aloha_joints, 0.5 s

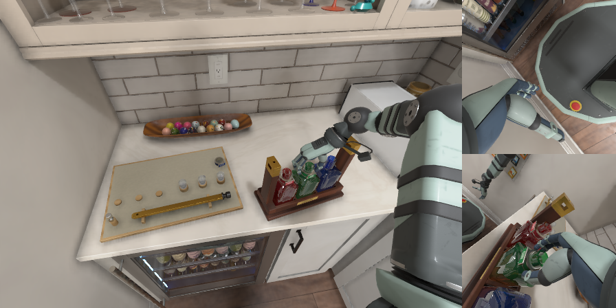R joints 129 30 -27 76 -61 -49 -70, 483 -372 1060, -1 -1 -100, 22 98 -2, 45, tips 12 10 104, 21 68 105, 5 68 105, -8 34 53. L joints 16 -2 -2 34 1 18 3, 27 189 481, -61 0 -79, -79 0 61, 81, tips 13 10 103, 18 -89 104, 3 -89 105, -11 -90 102. Torso joints 827. Base. Head -15 45. Camera 132 -23 1562, 68 -19 -71, -26 -96 0
[0.274, -0.032, -0.029, 0.601, 0.025, 0.321, 0.046, 1.00, 0.013, 0.010, 0.103, 0.018, -0.089, 0.104, 0.003, -0.089, 0.105, -0.011, -0.090, 0.102, 2.252, 0.531, -0.470, 1.319, -1.060, -0.850, -1.224, 0.56, 0.012, 0.010, 0.104, 0.021, 0.068, 0.105, 0.005, 0.068, 0.105, -0.008, 0.034, 0.053, 0.827, 0.000, 0.000, 0.000, -0.267, 0.785]

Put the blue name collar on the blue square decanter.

[0.274, -0.032, -0.029, 0.600, 0.025, 0.321, 0.046, 1.00, 0.013, 0.010, 0.103, 0.018, -0.089, 0.104, 0.003, -0.089, 0.105, -0.011, -0.090, 0.102, 2.273, 0.530, -0.470, 1.318, -1.063, -0.867, -1.209, 0.63, 0.012, 0.007, 0.104, 0.020, 0.072, 0.105, 0.005, 0.071, 0.105, -0.008, 0.034, 0.056, 0.827, 0.000, 0.000, 0.000, -0.267, 0.786]
